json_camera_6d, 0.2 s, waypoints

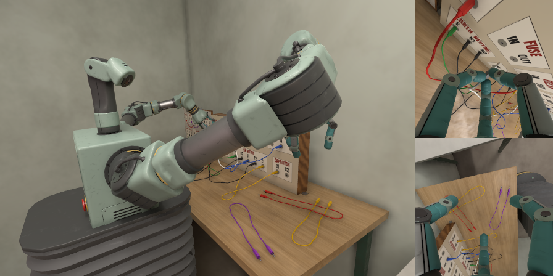R 256 21 606, 12 97 22, -98 8 21, 96, tips 0 -56 147, 48 28 146, -48 28 146. L 23 -44 1365, 62 70 35, 73 -68 9, 7, tips 0 18 147, 7 -1 141, -9 -1 142. Base. Camera 1330, -6 -97 -24
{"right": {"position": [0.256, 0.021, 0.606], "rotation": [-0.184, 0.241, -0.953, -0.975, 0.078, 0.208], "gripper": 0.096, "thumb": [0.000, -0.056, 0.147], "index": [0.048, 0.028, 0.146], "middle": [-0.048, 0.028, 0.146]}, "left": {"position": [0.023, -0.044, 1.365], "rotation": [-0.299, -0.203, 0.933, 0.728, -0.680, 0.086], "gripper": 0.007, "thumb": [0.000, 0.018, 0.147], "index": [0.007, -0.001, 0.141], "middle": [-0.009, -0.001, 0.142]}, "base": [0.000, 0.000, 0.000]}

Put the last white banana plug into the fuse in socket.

{"right": {"position": [0.256, 0.021, 0.605], "rotation": [-0.181, 0.246, -0.952, -0.975, 0.084, 0.207], "gripper": 0.096, "thumb": [0.000, -0.056, 0.146], "index": [0.049, 0.029, 0.147], "middle": [-0.048, 0.028, 0.146]}, "left": {"position": [0.044, -0.033, 1.382], "rotation": [-0.525, -0.169, 0.834, 0.640, -0.725, 0.256], "gripper": 0.001, "thumb": [0.000, 0.016, 0.146], "index": [-0.005, 0.003, 0.134], "middle": [0.002, 0.001, 0.136]}, "base": [0.000, 0.000, 0.000]}
